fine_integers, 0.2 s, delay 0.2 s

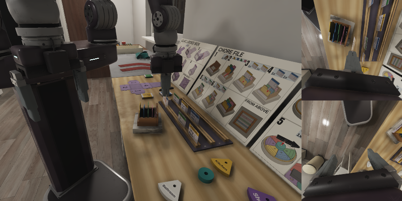R 322 -137 979, 0 0 -100, 0 100 0, 94. L 390 172 922, 3 2 -100, 72 69 3, 0. Base. Camera 665 -261 1140, -55 71 -44, 79 62 0
32225,-13713,97893,1,-31390,-2,9400,38997,17181,92199,12260,28750,471,0,0,0,0

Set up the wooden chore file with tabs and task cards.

32229,-13693,97876,1,-31404,9,9400,35355,16286,91696,12679,28619,458,0,1,3,-3
